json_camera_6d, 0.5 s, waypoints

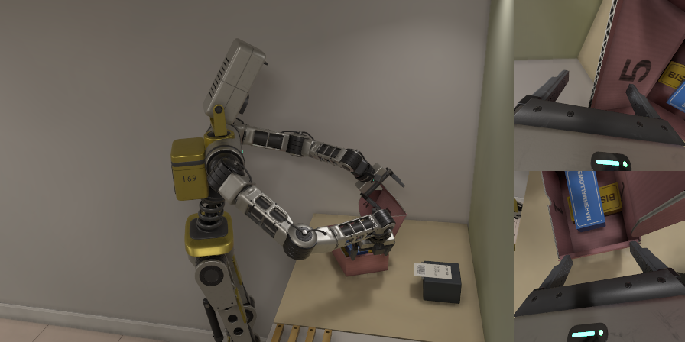R 379 280 1866, -3 59 80, 98 -12 13, 105. L 471 87 1969, 72 59 38, -68 72 17, 105. Base. Camera 1897, -6 -92 -39
{"right": {"position": [0.379, 0.280, 1.866], "rotation": [-0.177, -0.794, 0.581, 0.984, -0.123, 0.131], "gripper": 0.105}, "left": {"position": [0.471, 0.087, 1.969], "rotation": [0.171, 0.378, -0.910, -0.677, 0.716, 0.170], "gripper": 0.105}, "base": [0.000, 0.000, 0.000]}

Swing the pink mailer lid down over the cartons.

{"right": {"position": [0.378, 0.291, 1.869], "rotation": [-0.175, -0.783, 0.596, 0.984, -0.123, 0.127], "gripper": 0.105}, "left": {"position": [0.457, 0.109, 1.974], "rotation": [0.170, 0.379, -0.910, -0.916, 0.401, -0.004], "gripper": 0.105}, "base": [0.000, 0.000, 0.000]}
